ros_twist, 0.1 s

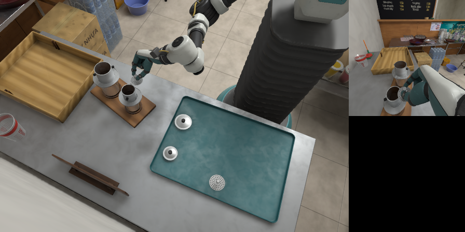R 397 -635 208, 44 -41 -80, -62 -78 6, 2, tips 15 35 124, 16 58 126, 7 45 63, -10 43 56, -22 42 50. Base. Camera 902 -380 943, -44 -10 -89, -21 98 0

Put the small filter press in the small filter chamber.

twist: {linear: {x: 0.000, y: 0.000, z: 0.000}, angular: {x: 0.00, y: 0.00, z: 0.00}}
gripper: {position: 0.000}
thumb: {thumb_x: 0.000, thumb_y: 0.000, thumb_z: 0.000}
index: {index_x: 0.000, index_y: 0.000, index_z: 0.000}
middle: {middle_x: 0.000, middle_y: 0.000, middle_z: 0.000}
ring: {ring_x: 0.000, ring_y: 0.000, ring_z: 0.000}
little: {little_x: 0.000, little_y: 0.000, little_z: 0.000}
cmd_vel: {linear: {x: 0.000, y: 0.000}, angular: {z: 0.00}}
